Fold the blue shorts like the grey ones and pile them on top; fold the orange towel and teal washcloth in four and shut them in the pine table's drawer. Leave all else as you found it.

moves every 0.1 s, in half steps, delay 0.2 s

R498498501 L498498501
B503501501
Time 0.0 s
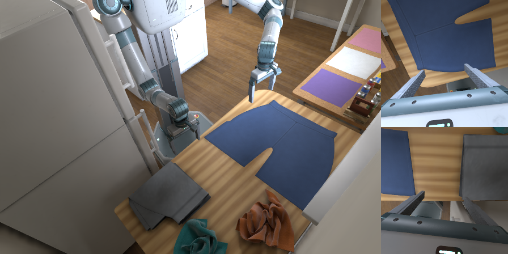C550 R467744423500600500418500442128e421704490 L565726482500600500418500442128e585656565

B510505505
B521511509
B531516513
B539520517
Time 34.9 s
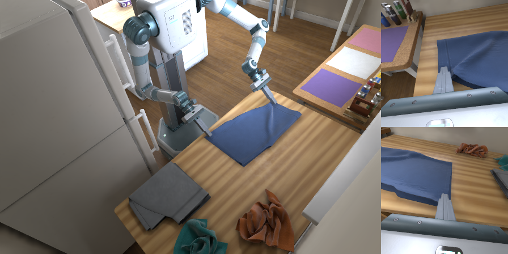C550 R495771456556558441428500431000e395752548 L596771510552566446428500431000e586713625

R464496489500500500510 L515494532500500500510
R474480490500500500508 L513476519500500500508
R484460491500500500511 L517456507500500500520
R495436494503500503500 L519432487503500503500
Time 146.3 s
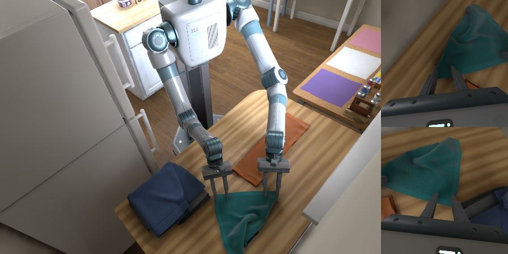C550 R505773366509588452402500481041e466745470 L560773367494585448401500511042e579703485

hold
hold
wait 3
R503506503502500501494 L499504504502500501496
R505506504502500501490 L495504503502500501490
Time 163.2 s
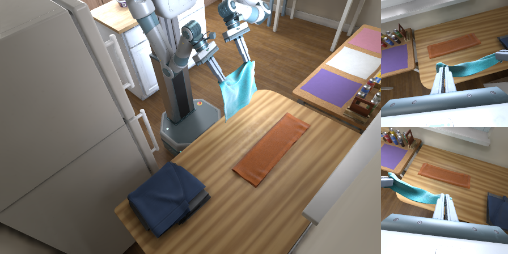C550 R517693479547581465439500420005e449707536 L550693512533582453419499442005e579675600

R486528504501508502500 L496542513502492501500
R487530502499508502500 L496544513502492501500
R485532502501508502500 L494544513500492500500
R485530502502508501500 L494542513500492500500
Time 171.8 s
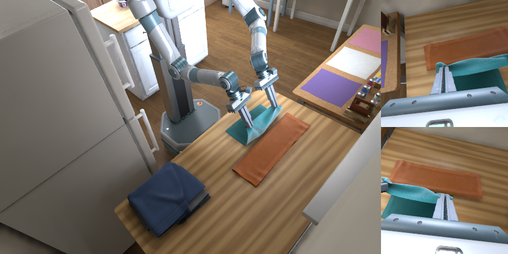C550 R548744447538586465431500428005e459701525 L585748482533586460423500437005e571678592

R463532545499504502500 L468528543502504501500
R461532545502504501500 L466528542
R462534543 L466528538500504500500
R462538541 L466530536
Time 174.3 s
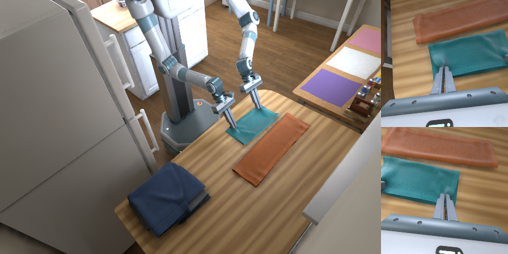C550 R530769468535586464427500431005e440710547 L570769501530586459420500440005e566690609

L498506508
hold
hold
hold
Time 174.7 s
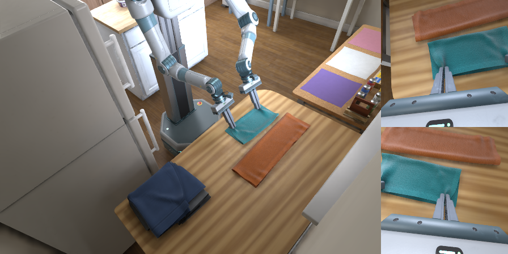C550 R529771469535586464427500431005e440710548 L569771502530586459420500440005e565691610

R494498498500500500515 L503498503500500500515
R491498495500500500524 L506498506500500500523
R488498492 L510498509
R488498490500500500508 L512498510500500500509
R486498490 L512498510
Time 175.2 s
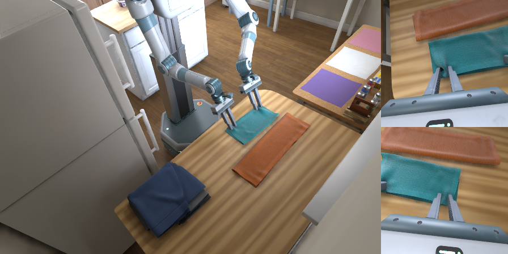C550 R528771468535586464427500431029e439711548 L570771503530586459420500440028e566690611

R487498488500500500508 L512498510500500500508
R487498488 L512498510
R488498490 L510498509
R492498493 L506496508
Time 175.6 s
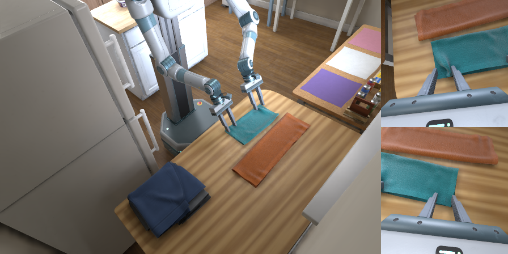C550 R527771467535586464427500431045e438711547 L572771504530586459420500440045e566690612

R492494498 L503494505
R491478501 L500478506
R489460503 L497460510
R488446505 L496444513e526484512
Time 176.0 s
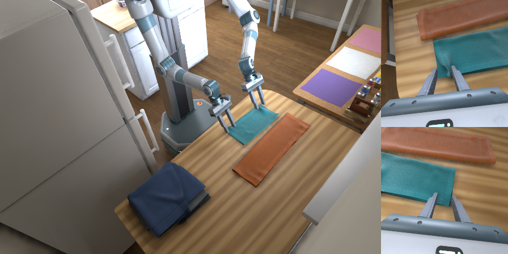C550 R525771465535586464427500431045e437711546 L573771505530586459420500440045e568690614

R486440506 L496440513
R486440506 L496438513
R486442504 L496442513
R491458503 L495458509
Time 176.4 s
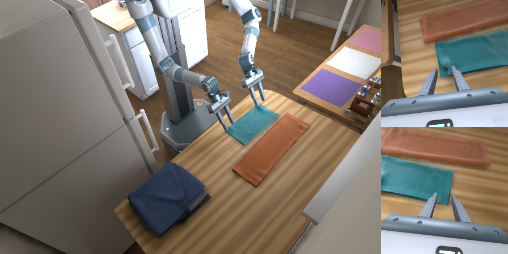C550 R523762466535586464427500431045e436711547 L573762507530586459420500441045e572687616

L496476505
hold
hold
hold
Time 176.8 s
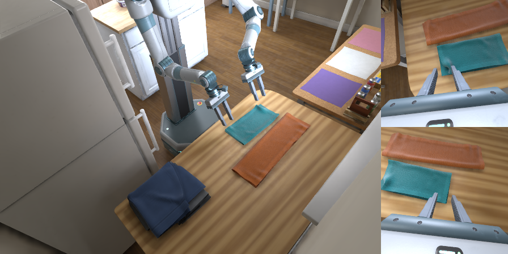C550 R522756466535586464427500431045e435711547 L573756508530586459420500440045e573686617

R486498512502504494500
R469498526504510489500
R449498543506516479500
R436498554509520471497
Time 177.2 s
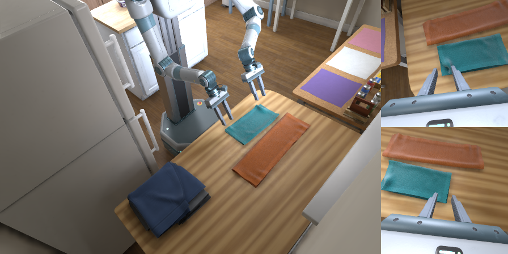C550 R521756467535586464427502432045e435711547 L573756508530586459420500440045e573686617

R429500560511524466500
R429502560511526464500
R434504553511526464500
R439506548511526464500
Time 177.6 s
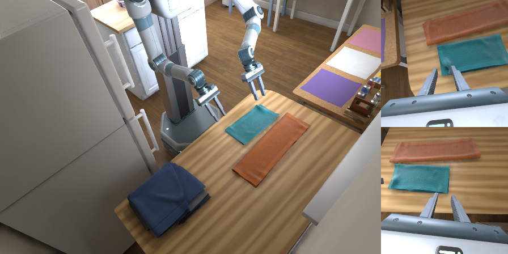C550 R510756477546581463420520443042e422712564 L572756509530586459420500440045e573686617

R448508541513526464500
R453510536513526464500
R459514531512526466500
R460520529511526466497
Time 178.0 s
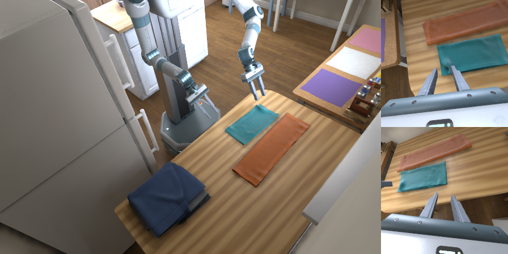C550 R501758484556573461419540457042e411709578 L573756508530586459420500440045e573686617

R462528528511526464497
R465534525511526464500
R468540524511526464500
R469544518513528464500
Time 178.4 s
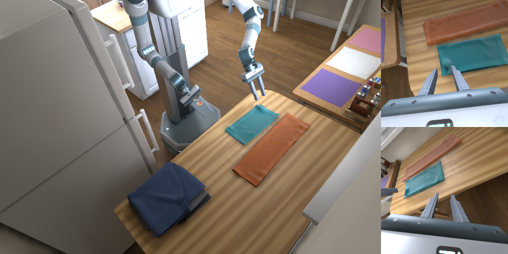C550 R495762489564563457424558472039e403706587 L573756508530586459420500440045e573686617

R473546515513528464500
R478546510513526464500
R485546508511526464500
R489546501511526466500
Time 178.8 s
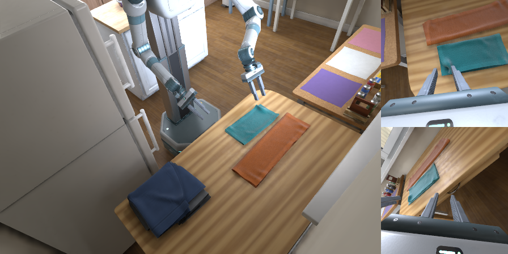C550 R491769492569553451434574488039e396704588 L573756508530586459420500440045e573686617

R492546498512526466500
R494546494512526466497
R494550494512526466500
R494552492512526466500
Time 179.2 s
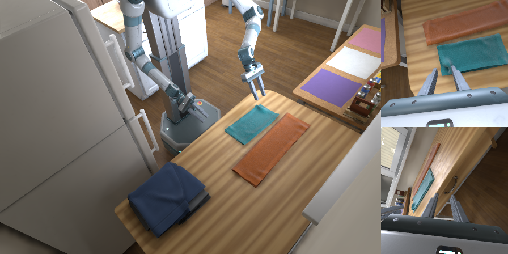C550 R491776492571543444448585500039e388704579 L573756508530586459420500440045e573686617

R495552488512526466500
R500548487512526466500
R504542489509522469500
R505532491508518475500
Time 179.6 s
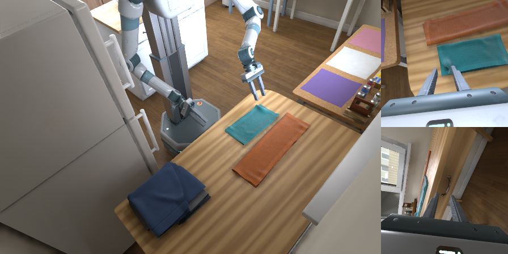C550 R490786490569533435469594515036e385707557 L572756508530586459420500440045e573686617

R504518495
R501508498
hold
hold
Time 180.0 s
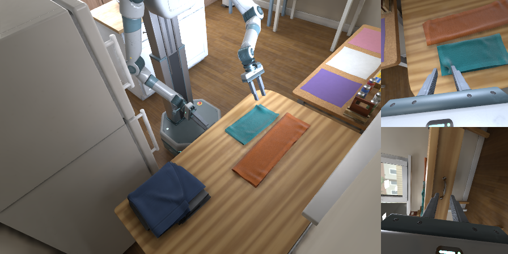C550 R491790489567528431480596519036e391708553 L573756508530586459420500440045e573686617

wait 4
R502500501
hold
hold
R499498502
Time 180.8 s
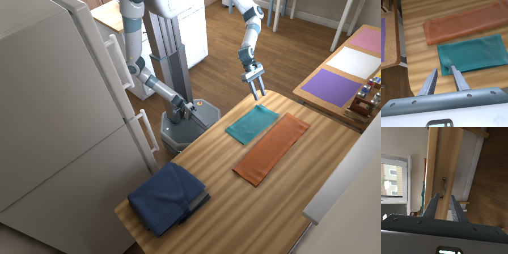C550 R491790488567528431481596520036e392709552 L573756508530586459420500440045e573686617

hold
hold
R506502494
R518506482500500500497
R533510468
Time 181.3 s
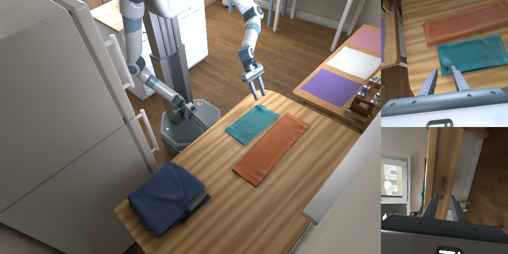C550 R491791488567528431480596520036e392709552 L572756508530586459420500440045e573686617

R544514459
R551516451
R553518451
R544516457
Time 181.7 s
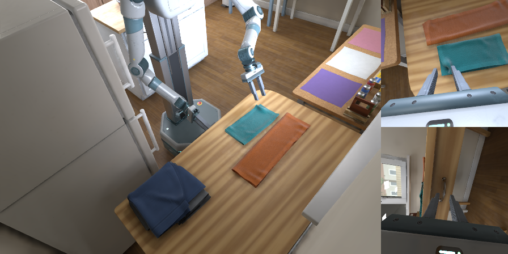C550 R496792483567528431481596520033e397710549 L573756508530586459420500440045e573686617

R535512467
R519506479
R509502490
hold
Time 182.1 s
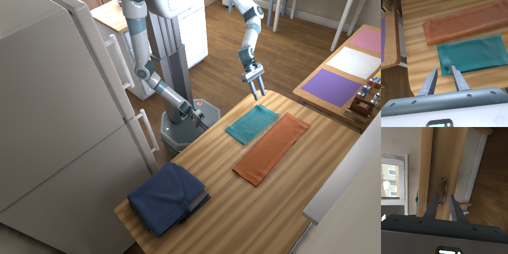C550 R504795476567527431481596520033e407711543 L573756508530586459420500440045e573686617

hold
hold
R506502494500500500497
R515504486500500500495
R521506479
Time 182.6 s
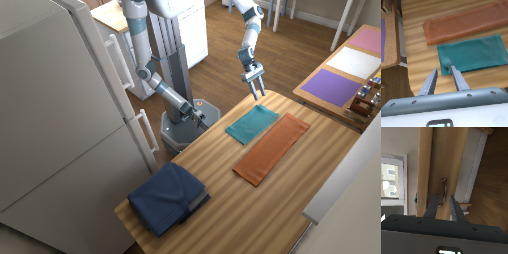C550 R504795475567528431480596520033e409711542 L572756508530586459420500440045e573686617

R523506478
R515504484
R509502492
hold
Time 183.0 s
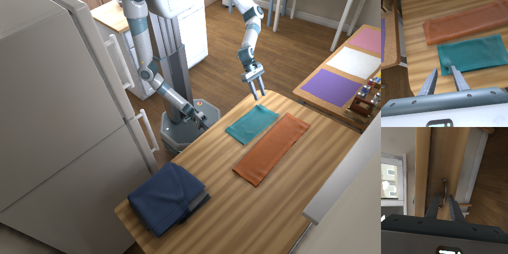C550 R508797472567528431481596520028e414711539 L573756508530586459420500440045e573686617

R500498500500500500472
hold
hold
hold
hold
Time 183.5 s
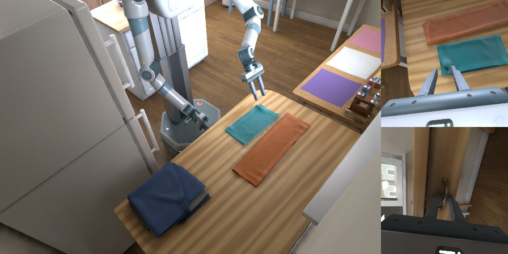C550 R509797471567528431480596520028e415711538 L572756508530586459420500440045e573686617

R498498501
R498498501
hold
hold
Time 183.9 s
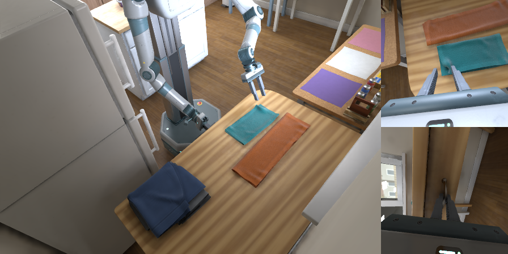C550 R509797471567528431481596520011e415711538 L573756508530586459420500440045e573686617

hold
R495498503
R491498508
R488498513
R482498519
R473498527
R463498539
R454498549
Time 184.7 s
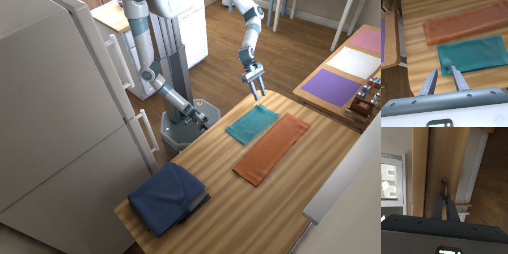C550 R508797471567528431481596520011e414711539 L573756508530586460420500440045e573686617

R448498553e451498525
R443498558
R440498561
R434498566
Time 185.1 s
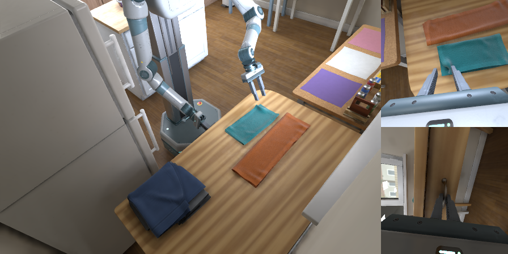C550 R504797476567528431481596520011e410711542 L573756508530586459420500440045e573686617

R431498569
R428498570
R428498572
R428498572
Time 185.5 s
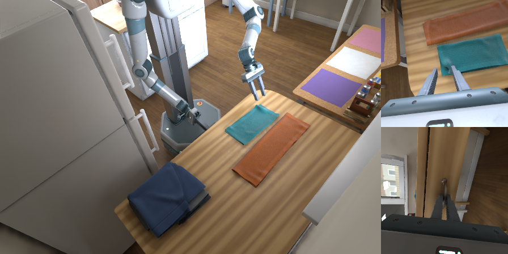C550 R496797484567528431481596520011e401711547 L573756508530586459420500440045e573686617

R428498572
R428498570
R431498567
R435498564
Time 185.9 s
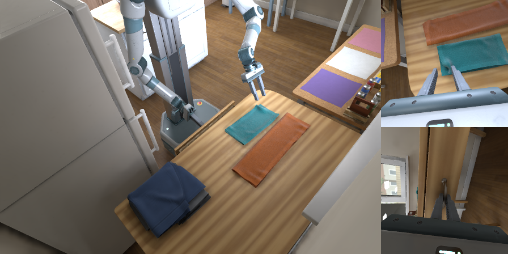C550 R486797495567528431481596520011e392709554 L573756508530586459420500440045e573686617

R441498557
R447498549
R456498541
R466498529
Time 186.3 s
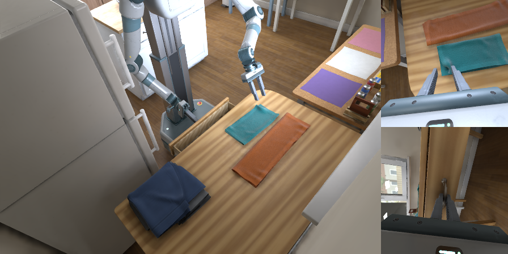C550 R478797504567528431481596520011e386707558 L573756508530586459420500440045e573686617

hold
hold
hold
R481498513
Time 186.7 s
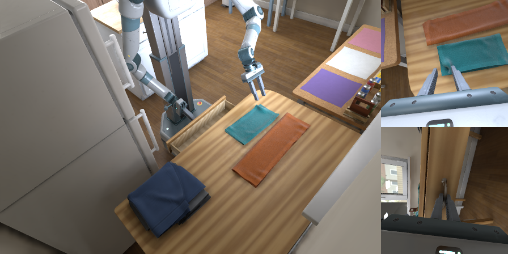C550 R475797507567527431481596520011e385706559 L573756508530586459420500440045e573686617

R478498516
R478498518
R475498520
hold
hold
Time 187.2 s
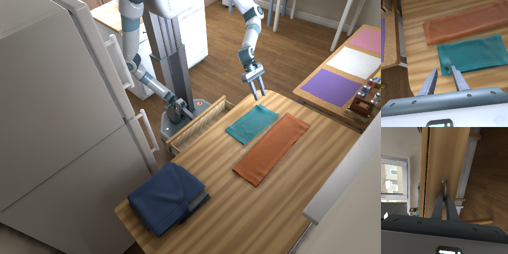C550 R474797507567527431481596520011e385706560 L573756508530586459420500440045e573686617

hold
hold
R478498518
R469498526
R459498538
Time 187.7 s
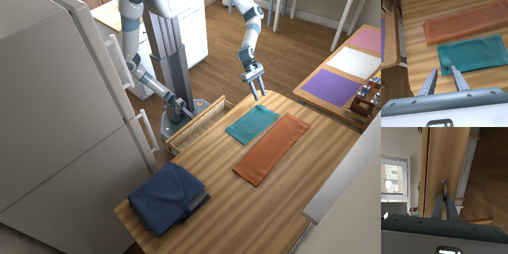C550 R473797508567527431481596520011e384706560 L573756508530586459420500440045e573686617

R451498544
R448498547
R448498547
R457498537
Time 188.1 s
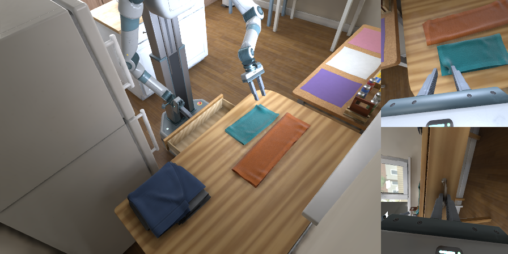C550 R469797513567527431481596520011e382705562 L573756508530586459420500440045e573686617

hold
hold
hold
hold
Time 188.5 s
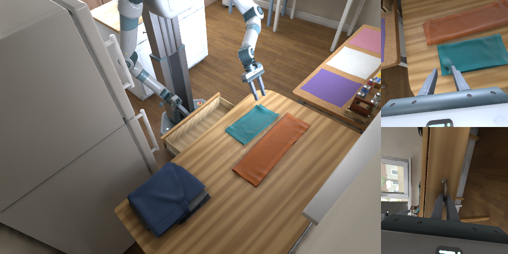C550 R466797516567527431481596520011e380704564 L573756508530586459420500440045e573686617

R476498518
R470498522
R463498531
R461498532
R467498527
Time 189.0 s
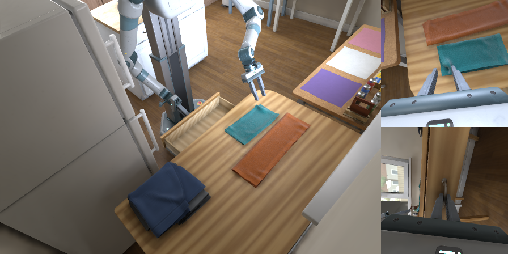C550 R464797518567527431481596520011e379704565 L573756508530586459420500440045e573686617

hold
hold
hold
R476498518
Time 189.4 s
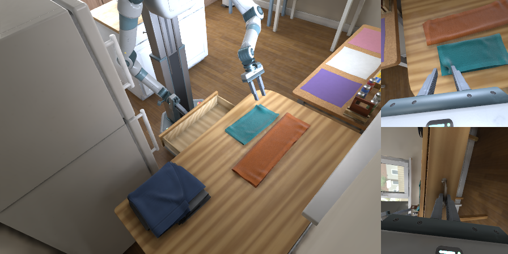C550 R462797520567527431481596520011e378703566 L573756508530586459420500440045e573686617

R470498522
R463498531
R461498532
R467498527
R473498521
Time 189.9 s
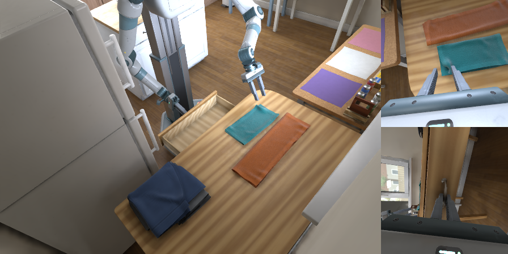C550 R460797522567527431481596520011e377703567 L573756508530586459420500440045e573686617

hold
hold
hold
R476498516
R470498522e487494502
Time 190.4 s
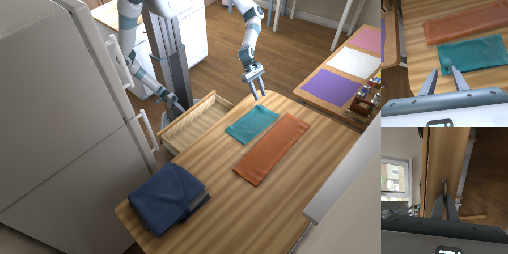C550 R459797523567527431481596520011e377702567 L573756508530586459420500440045e573686617

R464498529
R461498532
R467498527
hold
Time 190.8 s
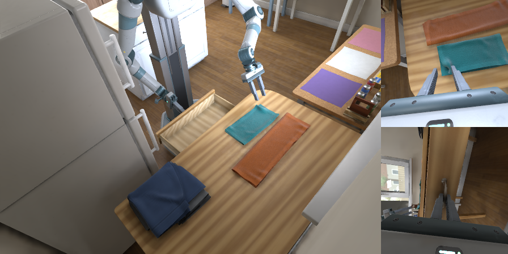C550 R457797525567527431481596520011e376702567 L573756508530586459420500440045e573686617

hold
hold
R486498506499500502510
R489498503499500502524
R493498504
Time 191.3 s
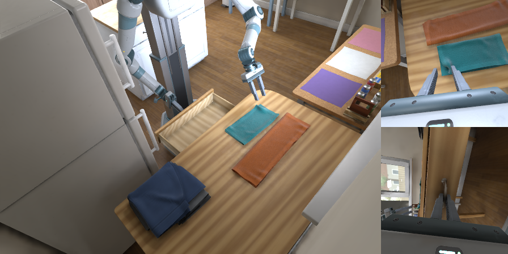C550 R456797527567527431481596520011e375701568 L573756508530586459420500440045e573686617

hold
R502500501
hold
hold
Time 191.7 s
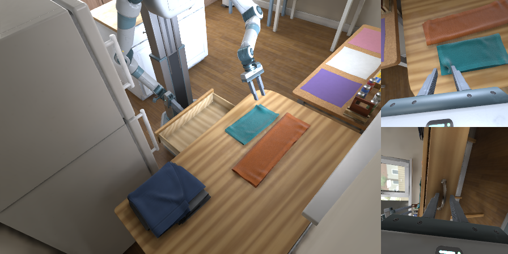C550 R454797527567528431481596520035e374701568 L572756508530586459420500441045e573686617

hold
hold
R480494519500500500503
R464488535500500500506
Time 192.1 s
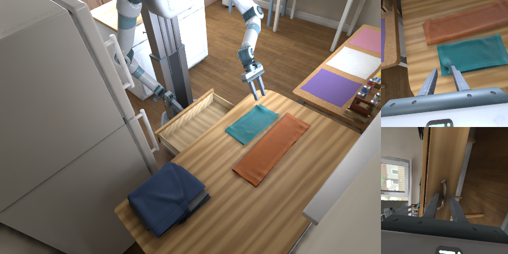C550 R454797527567528431480596520035e375701568 L572756508530586459420500440045e573686617

R455470545499498502500
R461450540498494506503
R474420523496490513500
R490396505494484519500
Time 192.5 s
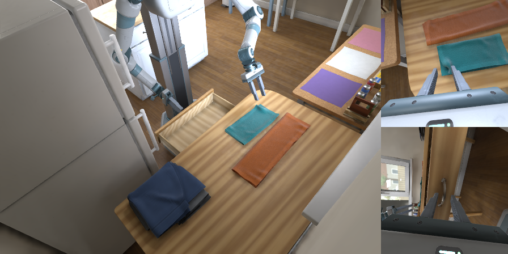C550 R448793533567529432479596519044e368697571 L573756508530586459420500440045e573686617

R507386492490480524500
R518392482490478526503
R534410471489476528500
R546430458489474530500
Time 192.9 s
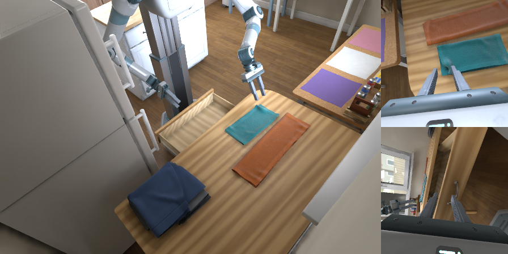C550 R448777533569536437465593514047e351685574 L572756508530586459420500440045e573686617

R561448443489474530500
R570460436489476530500e536508574
R570466434490478526500
R563470444492480520503e619530643
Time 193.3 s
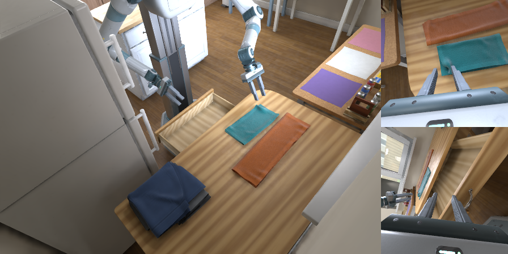C550 R455768526570544444450586504047e348680578 L572756508530586459420500440045e573686617

R552474453493484517500e640534637
R544482457495486517500e640536603
R545486455495486517500e636540567
R557484442493484523500e640548534
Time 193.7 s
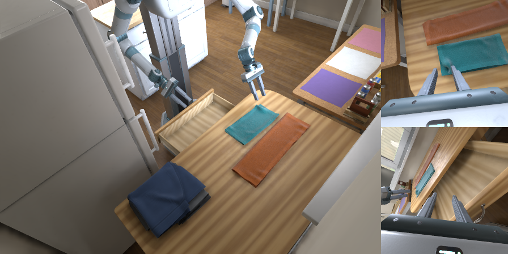C550 R467763515570550450439579493050e370686602 L573756509530586459420500440045e573686617

R569480431494480527500e625556494
R578476423493480529503e603562456
R580474422493480529504e591564436
R584472423491480529500e576562416
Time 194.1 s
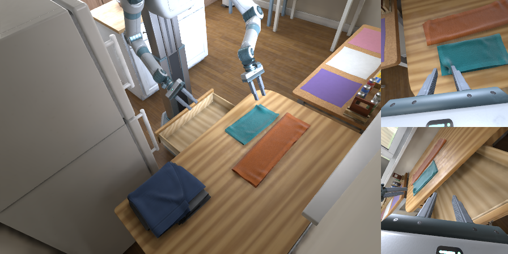C550 R476761506569557454431571484050e386692606 L573756508530586459420500440045e573686617

R587470426492480527500e573558405
R589472429492480527500e579554399
R591472429492480527503e592548398
R594474432492480527500e600542399
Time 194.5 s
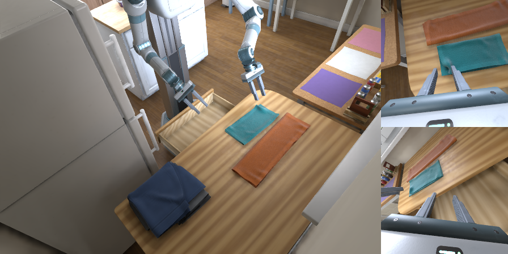C550 R492756492563566460423557472054e402705589 L573756508530586459420500440045e573686617

R596474433492480527500e603534396
R597474436492480527500e604526392
R596472433492480527503
R595472435492480527500
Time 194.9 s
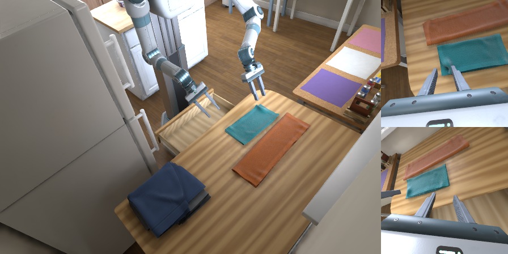C550 R508752481557574464419543460057e418711572 L573756508530586459420500440045e573686617

R594472432492480527500
R596472433493482523500
R596472433494486519500
R595472435495488517500
